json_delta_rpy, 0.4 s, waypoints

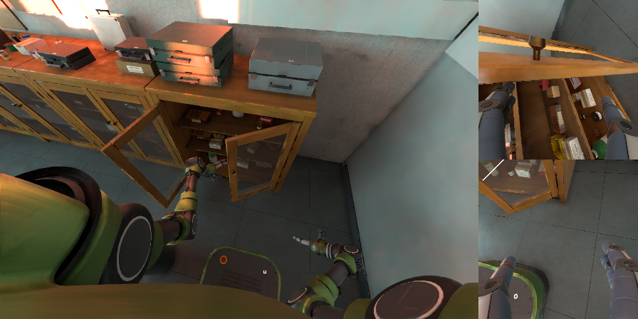R 355 -309 509, 48 22 -85, 31 -95 -8, 126, tips 0 -75 146, 12 74 147, -12 74 147. L 619 244 598, 60 -63 -49, -34 36 -87, 126, tips 0 75 146, 12 -74 147, -12 -73 146. Camera 104 17 1472, 57 14 -81, 24 -97 0

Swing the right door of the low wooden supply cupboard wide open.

{"right": {"position": {"x": 0.0, "y": 0.0, "z": 0.1}}, "left": {"position": {"x": -59.6, "y": -42.2, "z": 2.0}, "rotation": {"roll": 1.6, "pitch": 1.6, "yaw": -3.7}, "thumb": {"thumb_x": 0.0, "thumb_y": -0.1, "thumb_z": 0.0}, "index": {"index_x": 0.0, "index_y": -0.8, "index_z": 0.1}, "middle": {"middle_x": 0.0, "middle_y": -0.1, "middle_z": -0.1}}}
